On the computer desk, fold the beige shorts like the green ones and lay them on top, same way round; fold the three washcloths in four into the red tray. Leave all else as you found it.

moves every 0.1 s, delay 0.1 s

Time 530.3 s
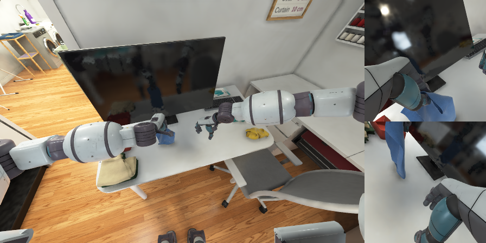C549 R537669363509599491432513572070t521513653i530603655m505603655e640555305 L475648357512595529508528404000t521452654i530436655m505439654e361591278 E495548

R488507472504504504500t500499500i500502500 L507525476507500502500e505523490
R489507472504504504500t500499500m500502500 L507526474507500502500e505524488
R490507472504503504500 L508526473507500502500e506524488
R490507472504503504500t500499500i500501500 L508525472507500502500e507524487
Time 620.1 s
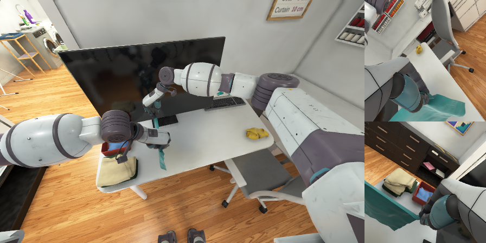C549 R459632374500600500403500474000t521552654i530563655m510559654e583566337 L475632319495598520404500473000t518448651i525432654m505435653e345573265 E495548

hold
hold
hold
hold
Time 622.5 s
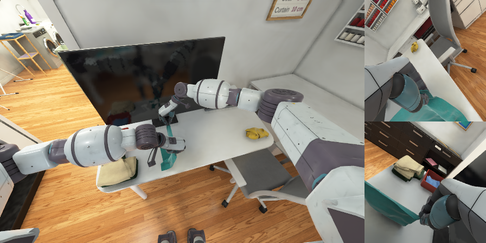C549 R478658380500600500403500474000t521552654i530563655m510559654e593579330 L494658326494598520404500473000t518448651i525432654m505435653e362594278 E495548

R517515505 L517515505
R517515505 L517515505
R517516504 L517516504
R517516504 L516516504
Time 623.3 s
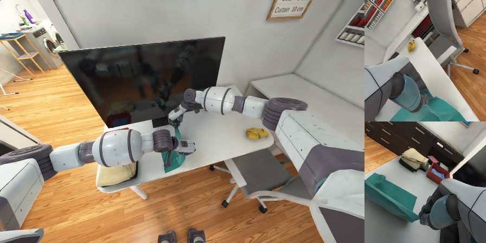C549 R492671384500600500403500474000t521552654i530563655m510559654e598585326 L508671330494598520404500473000t518448651i525432654m505435653e375605285 E495548

R515515504e504504497 L515515504
R514513504e503504497 L514514504
R512513503e502506497 L511513502
R509508503e502503498 L509508503
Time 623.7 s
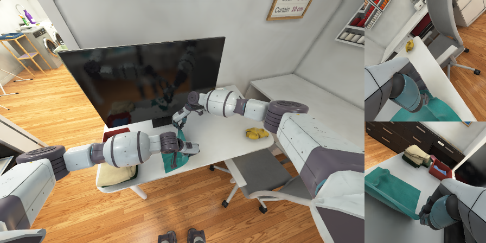C549 R498677385500600500403500474000t521552654i530563655m510559654e599587325 L513677332494598520404500473000t518448651i525432654m505435653e381609287 E495548

R505504502 L505504501
L502502500
R500500500
hold
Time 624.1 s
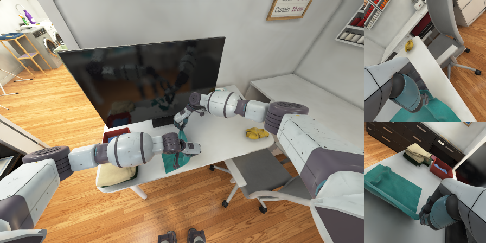C549 R499678386500600500403500474000t521552654i530563655m510559654e600587324 L515678332494598521404500473000t518448651i525432654m505435653e382610287 E495548

hold
hold
R500500499
L499499500
hold
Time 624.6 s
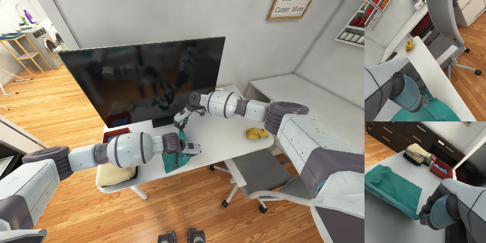C549 R499678386501600500403500474000t521552654i530563655m510559654e600587324 L514678332495598521404500473000t518448651i525432654m505435653e382610287 E495548

hold
hold
R495500497500500499500 L496499498501500499500
R489499495501500498500 L491498495501500497500
R482498492501499496500 L485498493501500495500
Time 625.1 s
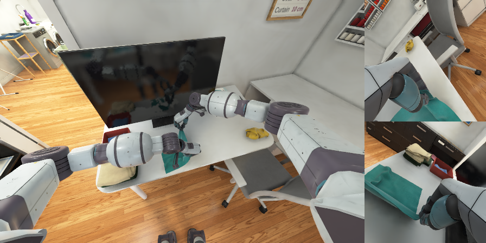C549 R498678385501600500403501474000t521552654i530563655m510559654e599587325 L513677331495598521404501473000t518448651i525432654m505435653e380610285 E495548

R479497491502499495500 L481498492502500493500
R477498490502500494500 L480499492502500492500
R478499491502500494500e484490510 L480500492502500492500
R479500491501500494500e482490511 L482501492502500492500
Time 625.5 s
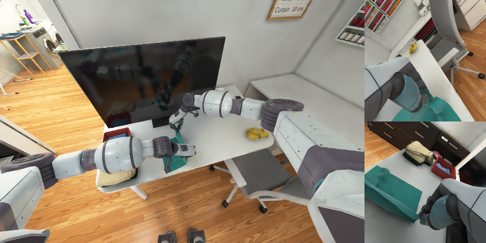C549 R490677381508600502404509474000t521552654i530563655m510559654e594584328 L507677329505597524404511473000t519448651i525432654m506435653e370608276 E495548

R481501493502500494500e481491510 L483502493503500492500
R483504493502500493500 L484504494503500491500
R483504494502500493500 L484504494502500491500
R484505494502500493500 L484507494502500491500
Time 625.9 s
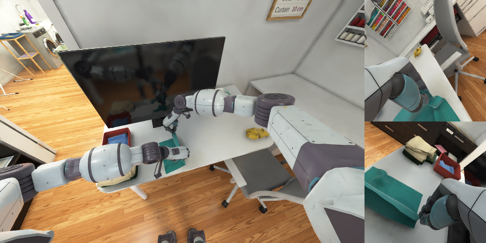C549 R483678379518598505405518474000t521552654i530563655m510559654e585581332 L500677326516595527406523474000t519448651i525432654m506435653e362607265 E495548

R485508494502500493500 L485508495502501491500
R486507495502500493500 L486508495502501491500
R487507495502500493500 L487507496502500492500
R487507495502499494500 L488508494503500492500t507472487i503523490
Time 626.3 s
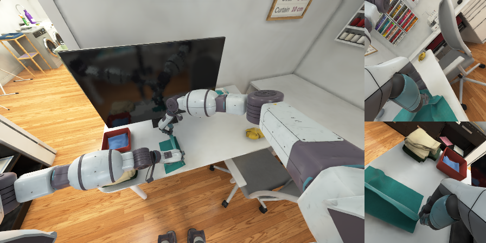C549 R477681376527596507407528475000t521552654i530563655m510559654e577580334 L495680324528591530410536475000t519448651i525432654m506436653e356605258 E495548

R487508495502499494500 L487509494503500491500
R488508495502500493500e477496505 L487509495502500491500i501523490
R487508495502500493500e476496505 L488509495502500491500
R488509496502500493500e477497503 L489509496502500492500i494519491m501508496
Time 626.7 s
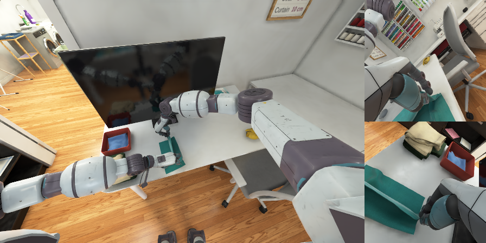C549 R472684375536593510410537476000t521552654i530563655m510559654e568579336 L490683322538586533415547476000t521447651i533435654m506436652e353604252 E495548

R489510495502500494500e477501502 L489510495502500492500i497521490
R489509496502500494500e477500501 L489510496503500491500
R489510496502500494500 L490511495503500491500
R490511495502500494500 L490511496502500492500t508472488
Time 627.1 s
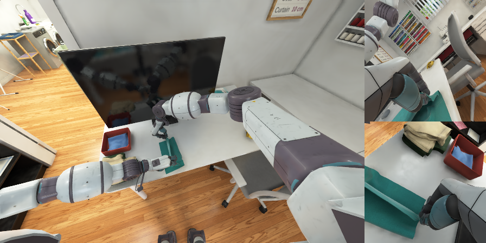C549 R468687373544589512414545477000t521552654i530564655m510559654e558580336 L486687320549580536421558478000t518448651i527434654m506434653e352604248 E495548

R492509496502500494500 L491509497502500493500
R494507498502500495500 L493508497502500494500
R495507498501499496500 L496507497501500495500t508471487
L498504499
